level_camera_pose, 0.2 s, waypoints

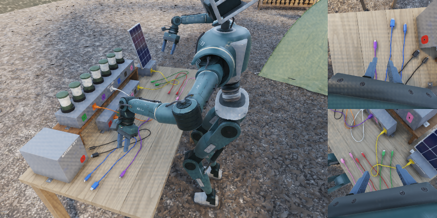R -1 586 1438, -32 88 -35, -73 0 68, 75. L -216 703 652, -22 93 -28, -79 0 61, 30. Base. Camera 813, -3 61 79, 100 5 0
R500646610468588465427500568075 L446676413478593472421500561030 B500500500

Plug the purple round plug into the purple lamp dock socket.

L446683403481593468414500551030
